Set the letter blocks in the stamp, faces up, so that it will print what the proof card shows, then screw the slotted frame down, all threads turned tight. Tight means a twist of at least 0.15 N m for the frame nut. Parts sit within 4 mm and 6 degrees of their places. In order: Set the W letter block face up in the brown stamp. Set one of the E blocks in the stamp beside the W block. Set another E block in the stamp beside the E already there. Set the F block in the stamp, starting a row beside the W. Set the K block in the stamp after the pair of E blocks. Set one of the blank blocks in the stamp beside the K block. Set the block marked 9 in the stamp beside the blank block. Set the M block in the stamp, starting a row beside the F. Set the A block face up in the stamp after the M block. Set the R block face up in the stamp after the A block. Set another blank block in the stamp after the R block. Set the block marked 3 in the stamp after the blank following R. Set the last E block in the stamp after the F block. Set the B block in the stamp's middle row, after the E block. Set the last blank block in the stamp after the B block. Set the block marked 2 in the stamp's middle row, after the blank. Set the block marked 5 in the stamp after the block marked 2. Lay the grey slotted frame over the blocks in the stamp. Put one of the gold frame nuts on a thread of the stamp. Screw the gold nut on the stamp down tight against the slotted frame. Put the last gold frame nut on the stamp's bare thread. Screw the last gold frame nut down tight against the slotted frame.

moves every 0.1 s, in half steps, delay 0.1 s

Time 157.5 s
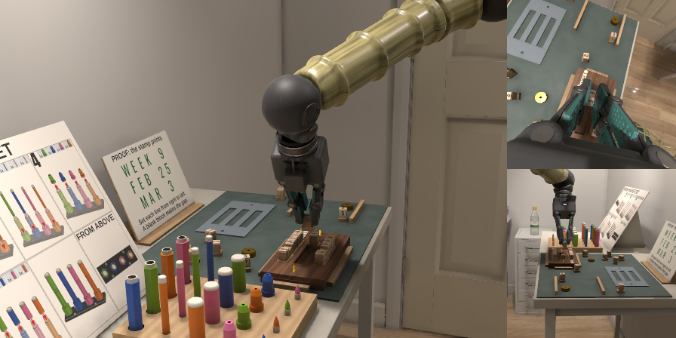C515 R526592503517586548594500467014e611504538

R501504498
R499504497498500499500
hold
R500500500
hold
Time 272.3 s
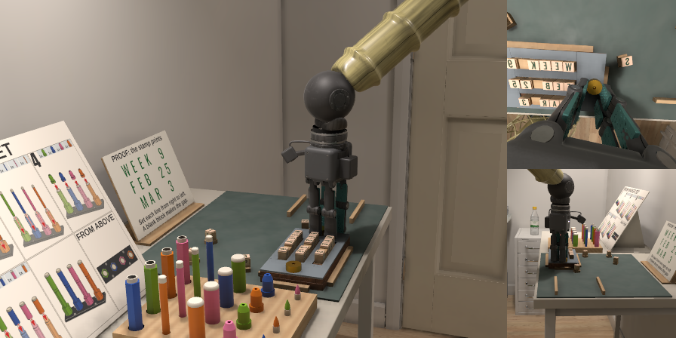C515 R535603514500600500557500582023e631477536

R503500508501444498500e515524517
R502500511500414500500
R499500513500400500500e523538524
R499500513500398500500e519538522
R496500511500398500500e516536519
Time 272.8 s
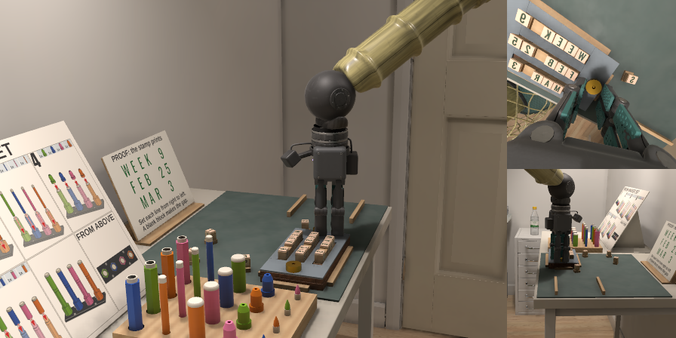C515 R536603516500600500500500600029e636483540

R493500512500398500500e512536518
R492500510500398500500e509532514
R490500509500396500500e506530513
R489500506499398502500e505528510
R488500504499400502500e501528509
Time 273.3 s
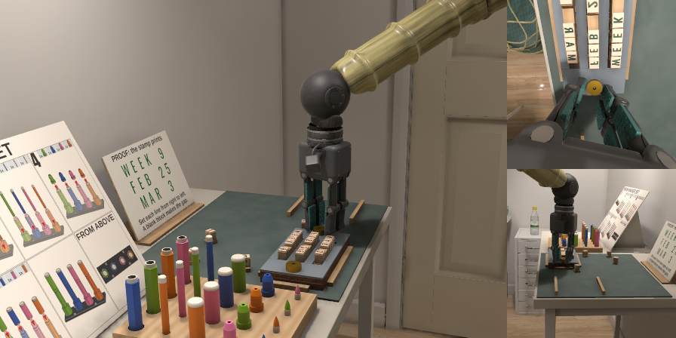C515 R534603519500600500417500556029e639493544

R487500501502398501500e499528508
R485500499502398501500e495526507
R487500495500398500500e495524507
R488498493500398500500e498520506
R488500491500398500500e496522505
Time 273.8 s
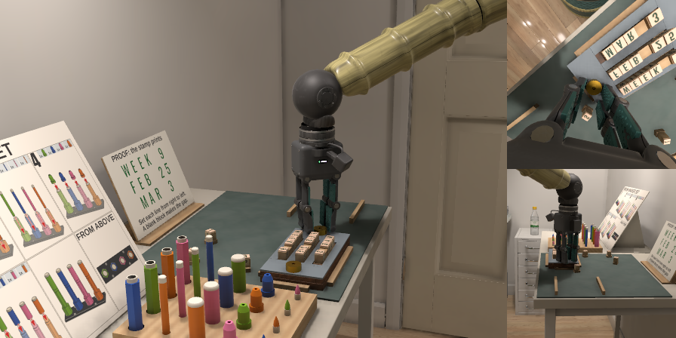C515 R531603519500600500407500464029e638500547

R490500492500402500492e494522504
R496500494500440500500
R499500497499486502500
R502500501500524500500
R503500503500548500500e501492498
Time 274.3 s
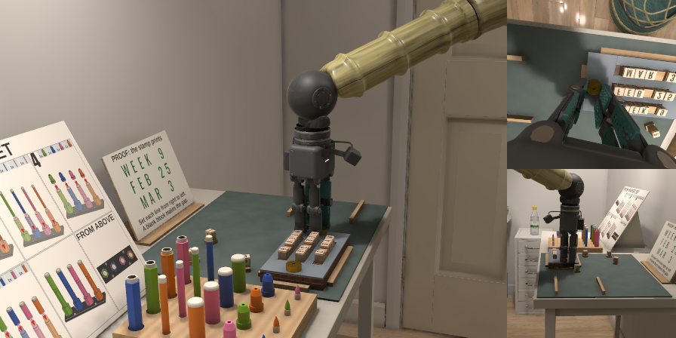C515 R529603518500600500447500415023e637504547

R506500507500572500500
R510500508500590500500e506482496
R512500507500600500500e506482496
R514500503500600500500e504480495
R513500501501602498500e503472493
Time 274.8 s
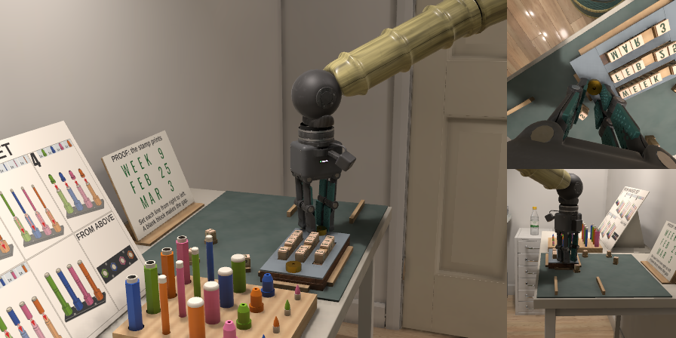C515 R531603520500600500405500469023e639500547

R513500499501602498500e501474492
R512500496500600500500e499474491
R511500494500600500500e497470490
R510500491501600498500e494470489
R508500490501602498500e491468486
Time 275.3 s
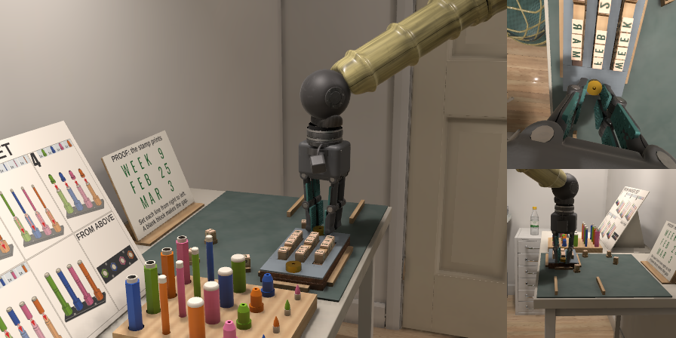C515 R534603519499600500420500560023e639492544

R507500488500602500500e489470485
R505500487498600499500e485468483
R503500486498602499500e480464479
R499500487501602498500e476464478
R496500488501602498500e473468477
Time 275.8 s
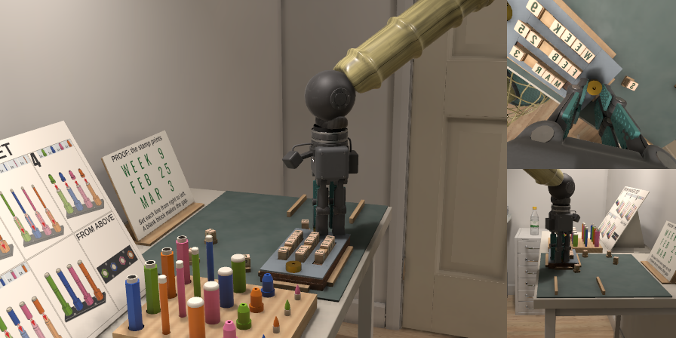C515 R536604516499600500504500600023e636483540

R497500490500578500500
R500500496500538500500
hold
hold
R502500501500490500506
